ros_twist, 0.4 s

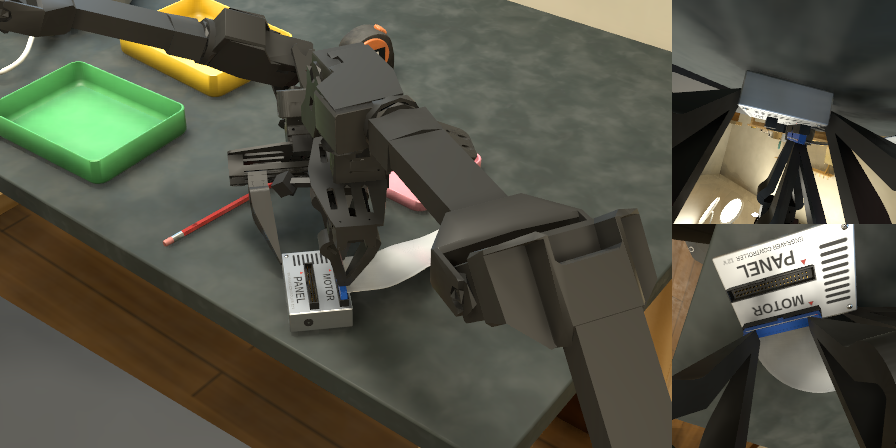R 356 -1 53, 0 0 -100, 73 69 0, 36. L 379 57 27, -59 -56 -58, 69 -73 -1, 59. Camera -224 -427 662, 63 47 -62, 59 -81 -1

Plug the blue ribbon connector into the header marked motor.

right_twist: {linear: {x: 0.000, y: 0.000, z: -0.006}, angular: {x: 0.00, y: -0.01, z: 0.00}}
right_gripper: {position: 0.036}
left_twist: {linear: {x: 0.000, y: 0.000, z: 0.000}, angular: {x: 0.00, y: 0.00, z: 0.00}}
left_gripper: {position: 0.049}
